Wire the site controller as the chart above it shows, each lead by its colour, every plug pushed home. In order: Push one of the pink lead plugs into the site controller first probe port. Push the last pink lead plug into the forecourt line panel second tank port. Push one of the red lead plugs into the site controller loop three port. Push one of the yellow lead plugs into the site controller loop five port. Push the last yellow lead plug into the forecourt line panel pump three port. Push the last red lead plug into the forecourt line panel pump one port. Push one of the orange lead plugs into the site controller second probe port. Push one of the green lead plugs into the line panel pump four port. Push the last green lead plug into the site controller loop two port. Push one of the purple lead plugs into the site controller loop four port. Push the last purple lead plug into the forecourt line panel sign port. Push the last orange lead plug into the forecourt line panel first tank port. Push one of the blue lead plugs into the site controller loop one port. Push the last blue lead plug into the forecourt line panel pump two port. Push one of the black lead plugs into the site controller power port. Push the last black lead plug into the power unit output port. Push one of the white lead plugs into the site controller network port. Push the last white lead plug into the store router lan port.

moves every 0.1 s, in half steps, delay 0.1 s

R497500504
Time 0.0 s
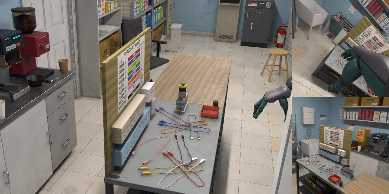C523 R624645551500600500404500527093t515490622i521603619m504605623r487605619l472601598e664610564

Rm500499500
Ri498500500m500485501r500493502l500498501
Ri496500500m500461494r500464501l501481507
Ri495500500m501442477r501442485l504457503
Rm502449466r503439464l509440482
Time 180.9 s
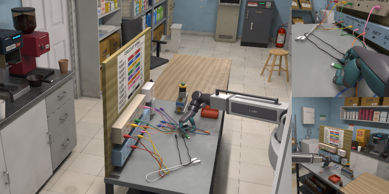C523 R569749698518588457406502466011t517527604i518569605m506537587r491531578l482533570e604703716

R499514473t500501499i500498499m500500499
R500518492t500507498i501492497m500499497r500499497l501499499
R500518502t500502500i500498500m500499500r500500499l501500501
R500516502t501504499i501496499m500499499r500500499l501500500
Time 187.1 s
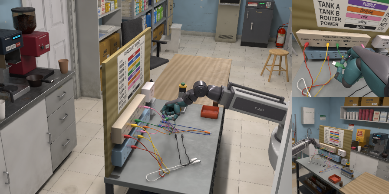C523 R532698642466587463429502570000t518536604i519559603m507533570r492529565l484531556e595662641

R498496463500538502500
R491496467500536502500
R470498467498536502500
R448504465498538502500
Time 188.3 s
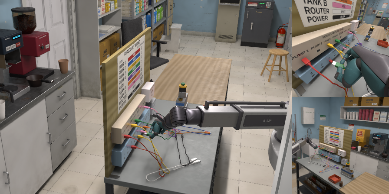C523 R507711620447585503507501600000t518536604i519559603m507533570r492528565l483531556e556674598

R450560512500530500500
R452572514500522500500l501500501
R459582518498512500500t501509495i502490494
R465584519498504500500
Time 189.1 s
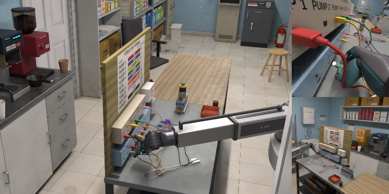C523 R492739626448584514529501596000t517536604i519559604m507532570r492528564l483531556e537697599

R499504504
hold
Ri501490494
hold
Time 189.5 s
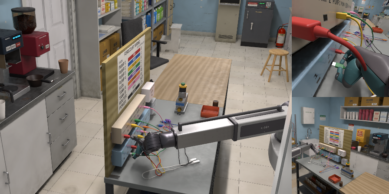C523 R492740626448585514529501596000t517535605i519559604m507532570r492528564l483531556e537697599

hold
hold
hold
R500498502
hold
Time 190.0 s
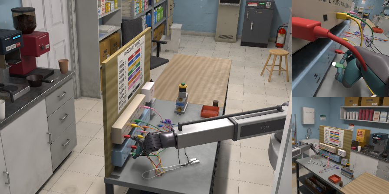C523 R492740626448585514529501596000t517535605i520559604m507533570r492528564l483531556e537697599

hold
hold
R497498504494504499500
R495496505487508495500
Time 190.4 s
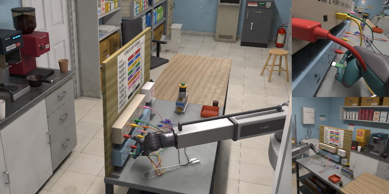C523 R492740626449585513530503595000t517535605i520559604m507533570r492528564l483531556e536696600

R492496507483510494500
R492496507485508495500
R492496507491504496500
R492498507
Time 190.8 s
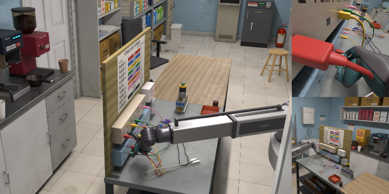C523 R490739627453588507535511593000t517535605i520559604m507533570r492528564l483531556e531692603

R493500505
R493500503
R493500503509500498500
R493500503515500495500t502511494i501488493
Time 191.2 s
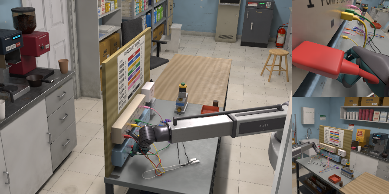C523 R489739627453588509535509593000t516535604i520559604m507533570r492528564l483531556e530693602

R493500503513500497500t503513492i502487491
Rt503515491i501485490
R495500503t503513492i500487492
Rt503515490i502485490
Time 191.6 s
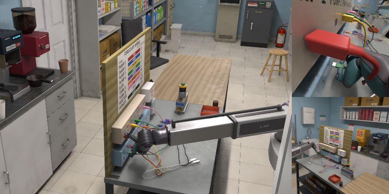C523 R489739627455588514535503594000t516536604i519559604m507532570r492528564l483531556e529694600

Rt504517489i504484488
Rt504518488i504482487
R497502505498502500500t504519487i504481486
R497500505491502502500
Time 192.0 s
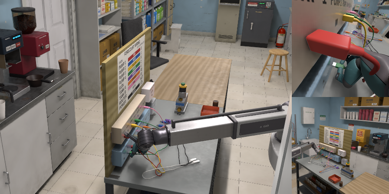C523 R489739627455588514536504593000t516536604i519558604m507533570r492528564l483531556e529694600

R497500505485500503500
R498500508481500504500
R498500508483500505500
R499500506502500498500
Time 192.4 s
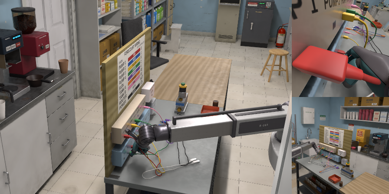C523 R489738627452588503535516592000t515536604i519558604m507532570r492528564l483531556e530691605

R497500504524502493500
R498502502533502491500
R498502502530500492500
R497500504509500498500
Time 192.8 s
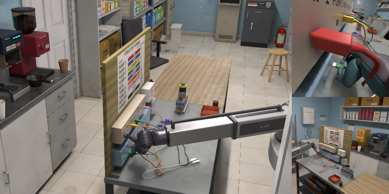C523 R489738628457588521535495593000t515536604i519558604m507532570r492528564l483531556e528696598

R497500505485502505500
R499500506485502505500
hold
R497500505498500500500
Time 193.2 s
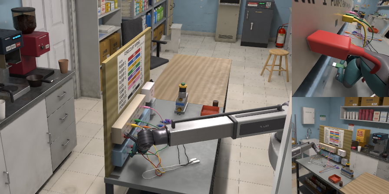C523 R489738627455588515536503593000t515536604i519558604m507532570r492528564l483531556e529694600

hold
R499500504
R505500503
R512500501
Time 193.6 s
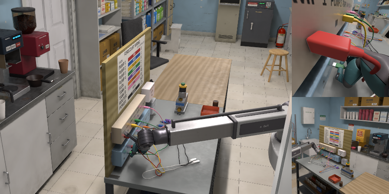C523 R489739627455588514535503593000t516536605i519558604m507532570r492528564l483531556e529694600

R514500501
R511500498t503515490i503485490
R506500499t502511494i502489494m500500499l500501500
Rt502509494i502491494
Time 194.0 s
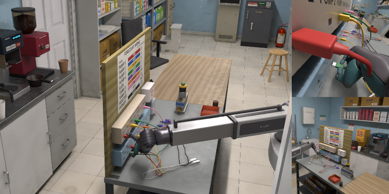C523 R492739627455588514536503593000t516536605i519559604m507532570r492528564l483531556e531694600

Rl500500501
Ri502490494
hold
hold
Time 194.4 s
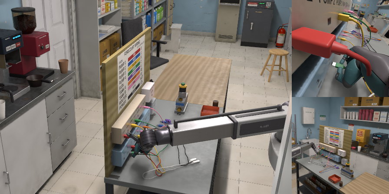C523 R492739627455588514536503593000t516536604i519559604m507532569r492528563l483531556e531694600

R495500503491498502500
R491500504485494505500
R491500506487496503500
R491500504
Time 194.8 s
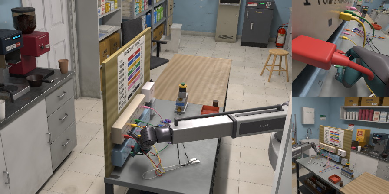C523 R490739627453588506533511594000t517536604i519559604m507532569r492528563l483531556e532692603

R491500502
R493500503502498498500
R495500505511498496500
R495500503515500495500
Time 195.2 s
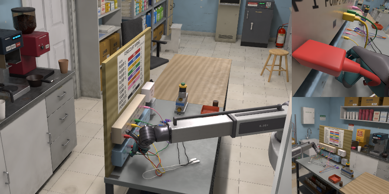C523 R489739627454588509532508594000t516536604i519559604m507532569r492528563l483531556e530693602

R493500503511502496500t502511494i503488493m500500501l501500501
Rt502513493i503486491
Rt503514492i504485490
Rt503516490i504483488
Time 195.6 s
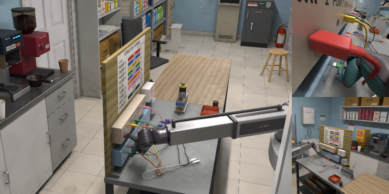C523 R489738627455588513533503594000t516536604i519559604m507532570r492528563l483531556e529694600

R497502505500500500500t503518489i504482487
Rt503519488i504481486
R495502505498500500500t504520487i505481485
R495500505491500502500i504480485
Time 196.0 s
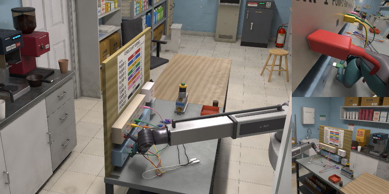C523 R489739628455588513533503594000t515536604i519559604m507532570r492528563l483531556e529694601

R495500505485500505500
R491502506488502508500
R487502505496504507500
R485502505502504509500
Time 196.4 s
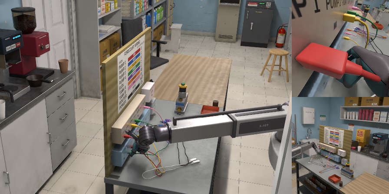C523 R487738628450587507534511593000t515536604i519558604m507532570r492528563l483531556e530693603

R485502505504504511500
R482504506503506513500
R480502506503506513500
R480502506503506513500
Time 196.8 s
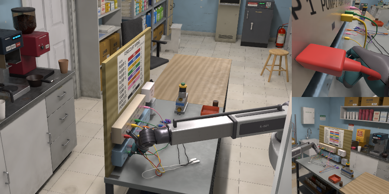C523 R485738628443581512536512592000t514536604i519559604m507532570r492528563l483531556e530695602

R480502506503506513500
R480502506502504509500
hold
hold
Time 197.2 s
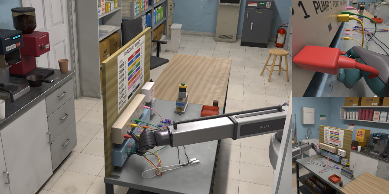C523 R485738628439577515538513591000t512537603i519559604m507532570r492528563l483531556e531697601

R493504505502494500500i504481485r500501500l500500501
R501504504502488500500t507514492i502486490m500501504r500500503l501500503
R501504504500490498500t505502499i500499498m500502509r499501510l500500509
Rt504493500i499509501m500502513r499501508l500501513
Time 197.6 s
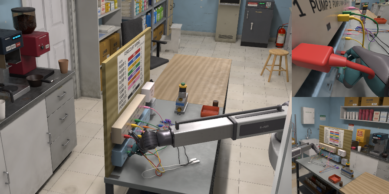C523 R485738628438577512533512594000t514536604i520559604m507533574r492529567l483530559e534697602

R497502505500500500500t503491501i498510502m500502511r499501506l499502511
Rt502491502i498509502m499503508r500501505
Rt501495500i498504501r500502506l500501503
Rt500499499i499500500m500501502r499502506l501501503
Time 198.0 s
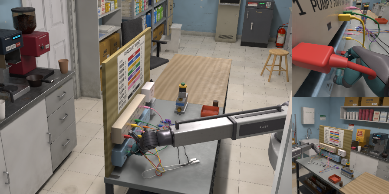C523 R485738628438577512533512594011t518526605i518570606m506536586r492530575l481532569e534697602

R504496501r499503506
R521478496r499503505
R545460491
R571462482r500500499
